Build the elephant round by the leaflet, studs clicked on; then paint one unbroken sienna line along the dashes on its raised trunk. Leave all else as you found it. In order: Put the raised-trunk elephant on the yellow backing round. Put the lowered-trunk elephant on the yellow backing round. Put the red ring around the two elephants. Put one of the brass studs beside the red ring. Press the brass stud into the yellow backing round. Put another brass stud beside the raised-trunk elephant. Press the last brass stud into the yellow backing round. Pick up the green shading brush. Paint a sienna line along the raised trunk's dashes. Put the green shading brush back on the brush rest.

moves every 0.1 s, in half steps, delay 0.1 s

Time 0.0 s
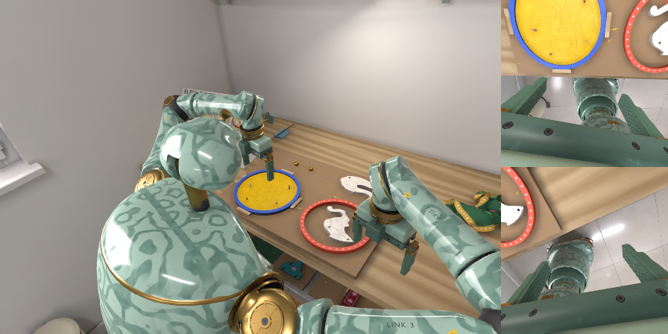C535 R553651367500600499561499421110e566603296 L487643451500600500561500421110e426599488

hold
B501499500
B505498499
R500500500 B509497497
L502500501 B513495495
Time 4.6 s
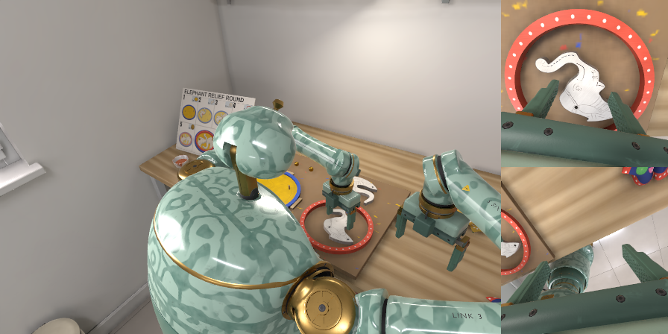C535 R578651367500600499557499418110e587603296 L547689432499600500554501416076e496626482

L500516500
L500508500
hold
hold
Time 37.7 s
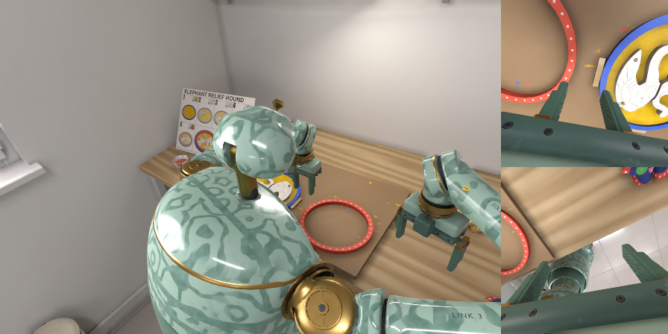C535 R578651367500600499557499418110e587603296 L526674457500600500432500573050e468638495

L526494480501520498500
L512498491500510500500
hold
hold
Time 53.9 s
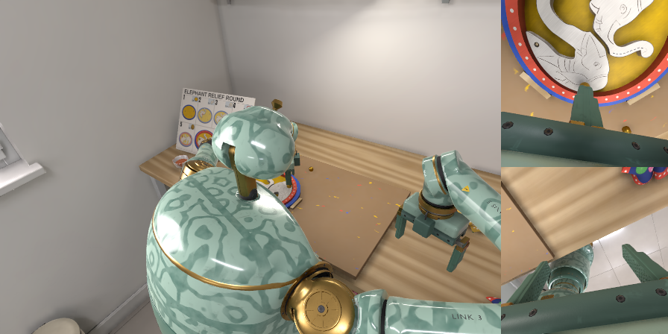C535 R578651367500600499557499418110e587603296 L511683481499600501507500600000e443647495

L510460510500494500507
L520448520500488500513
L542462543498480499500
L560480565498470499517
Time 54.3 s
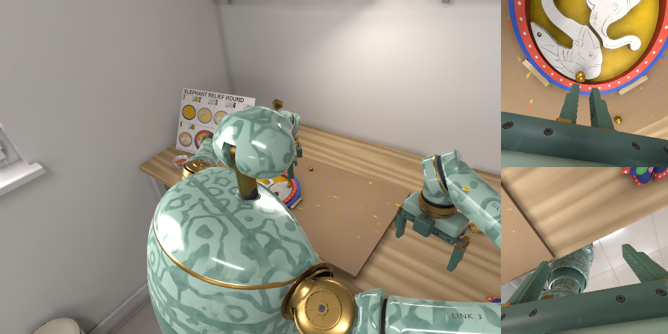C535 R577650367500600500557499418110e587603296 L516675486499600500498500600019e448642497

L572492577501464498500
L575494579501464498516e571506490
L570494573501466498500
L562496564502470497500
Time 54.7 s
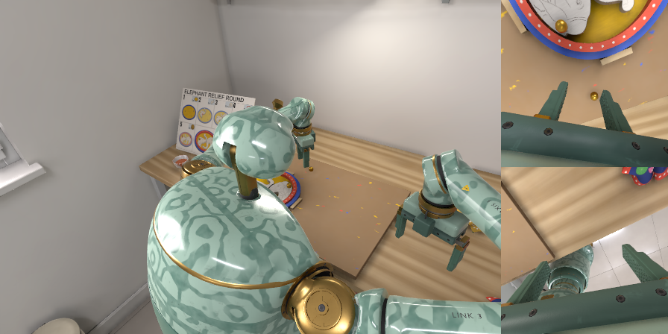C535 R577651367500600499557499418110e587603296 L531674502499600499472501596051e463642495

L543496546502478497500
L526498528501488498500
L513498513501494498500
hold
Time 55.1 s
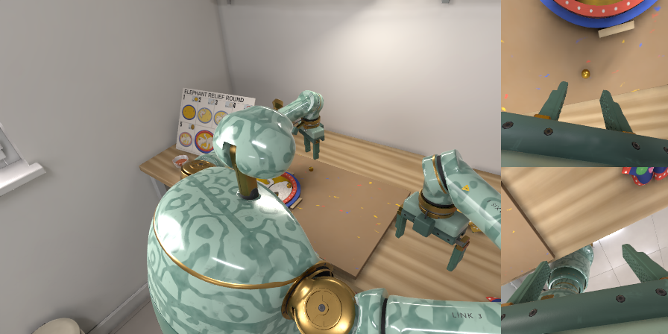C535 R578651367500600499557499418110e587603296 L537674509500600499462501592051e470641493

hold
hold
L496516499503500500493
L491534498503500500484
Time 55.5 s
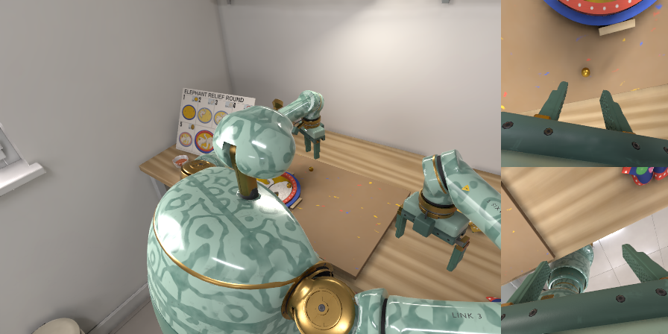C535 R577651367500600499557499418110e587603296 L537675509500600500462500592044e470642493

L490552497
L490558497
L494554498502500501500
L497544498
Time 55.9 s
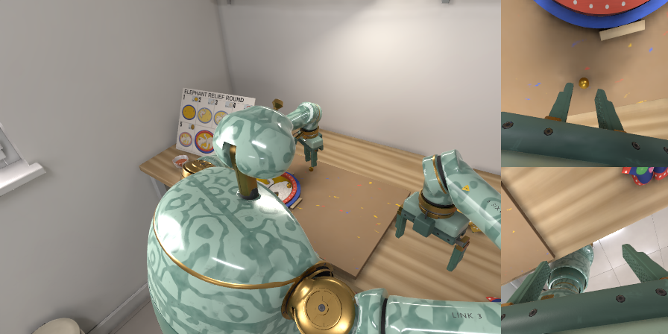C535 R577651367500600499557499418110e587603296 L535687509499600501462499592035e467649492

L498530499
L498518499
hold
L500500500
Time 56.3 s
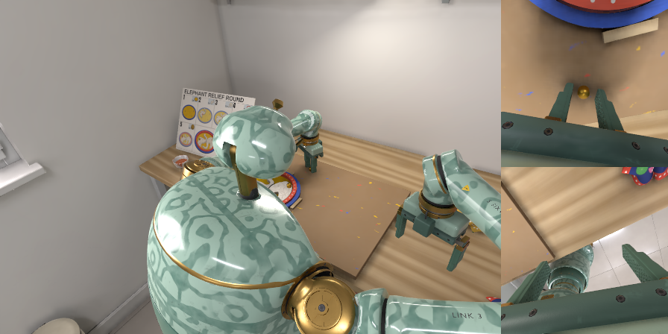C535 R577651367500600499557499418110e587603296 L535691508499600501462499592035e467652491

hold
L500498500500500500466
hold
hold
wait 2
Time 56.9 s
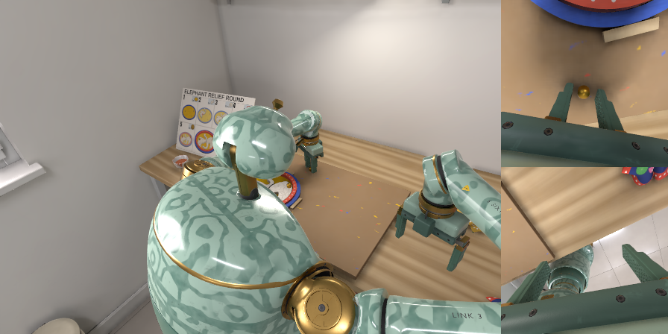C535 R577651367500600499557499418110e587603296 L535691508499600501462499592027e467652491

hold
hold
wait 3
L497484500
L496466499
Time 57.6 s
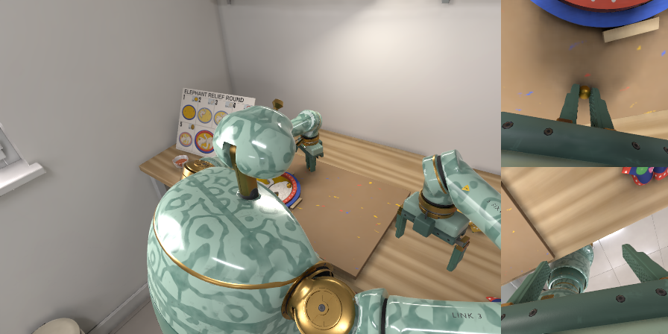C535 R578651367500600499557499418110e587603296 L535690508499600501462499592017e467651491

L490448497
L481440492499498502500
L456452485499494502500
L429472477499490502500
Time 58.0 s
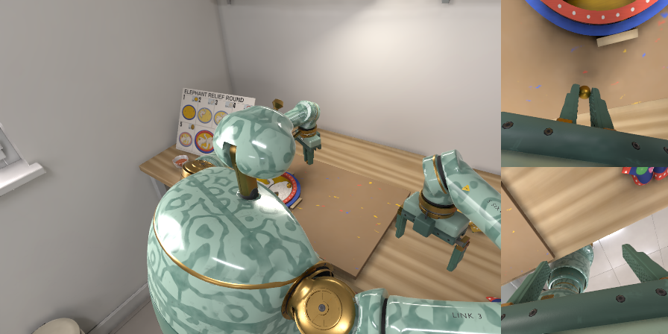C535 R578651367500600499557499418110e587603296 L531679507499600502460498592017e462644495

L408488471497488500500
L398498468497486500500
L394500467499486502500
L394500467499486502500
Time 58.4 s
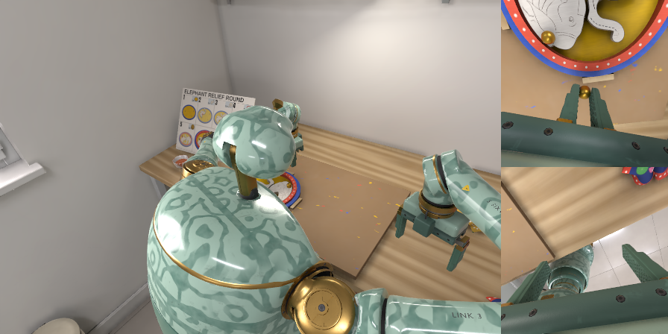C535 R577651367500600499557500418110e587603296 L510678501500600502451498587017e440640497

L394502467498484503500
L394502467496484502500
L395502468497486500500
L400502469499486502500
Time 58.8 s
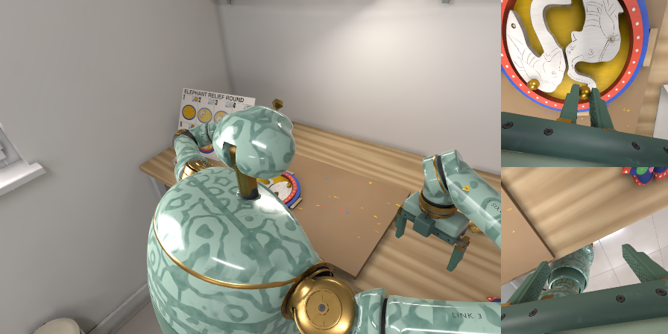C535 R577651367500600499557500418110e587603296 L489678494500600501442499581017e417631492

L417510473499488502500
L438516479499492502500
L461516487
L481512495500498500500
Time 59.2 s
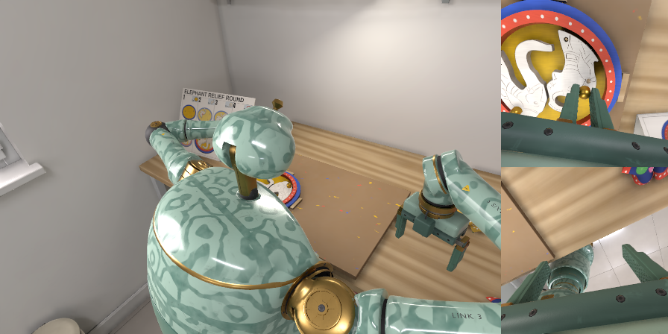C535 R577651367500600499557499418110e587603296 L475681489499600501437499578017e404618485

hold
L498502499
hold
hold
L499502502498498499500
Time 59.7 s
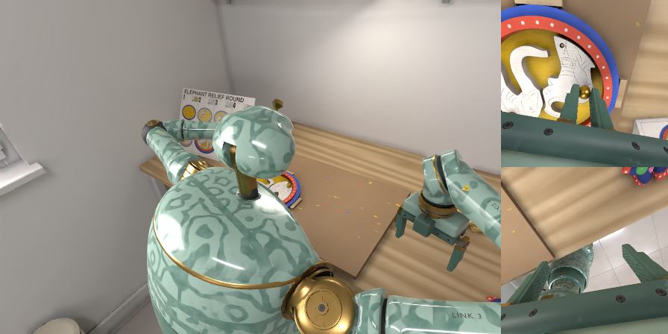C535 R577651367500600499557499418110e587603296 L474682489499600501437499577017e403618485

L498508503
L498508503497498500500
L500506500
L500506500500500500500
